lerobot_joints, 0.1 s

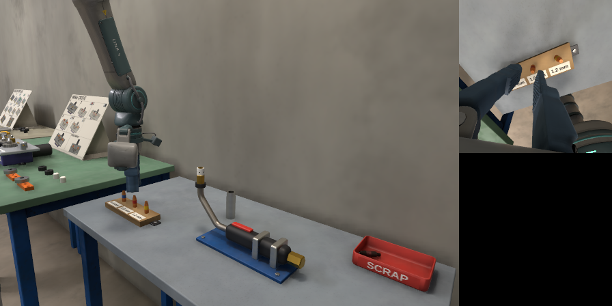R joints -15 45 113 -1 22 -129, 506 122 79, -1 -1 -100, -58 -82 1, 26. Torso joints 254. Camera 130 -625 369, 70 68 -22, 70 -71 2
{"j1.pos": -14.6, "j2.pos": 44.6, "j3.pos": 113.5, "j4.pos": -1.2, "j5.pos": 22.2, "j6.pos": -128.9, "grip.pos": 29, "t1.pos": 254.0}

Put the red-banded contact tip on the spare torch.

{"j1.pos": -14.6, "j2.pos": 45.0, "j3.pos": 113.4, "j4.pos": -1.3, "j5.pos": 21.7, "j6.pos": -128.9, "grip.pos": 29, "t1.pos": 254.0}
